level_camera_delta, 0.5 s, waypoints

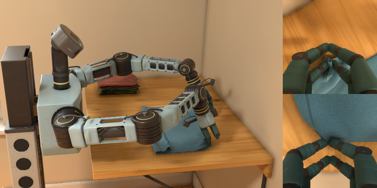R 297 804 1425, 38 92 6, -16 0 99, 0, tips 18 -10 128, 19 5 127, -19 5 127, -19 -4 127. L 314 791 1674, 46 87 -18, -36 0 -93, 0, tips 19 2 131, 19 -7 132, -19 -7 132, -19 9 132. Base. Camera 835, 0 39 92, 100 -1 0

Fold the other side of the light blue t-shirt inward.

R487484501501500496500t500524485i500468475m500468475r500532475 L480470499498491495500t500471478i500544460m500545460r500455461 B500500500
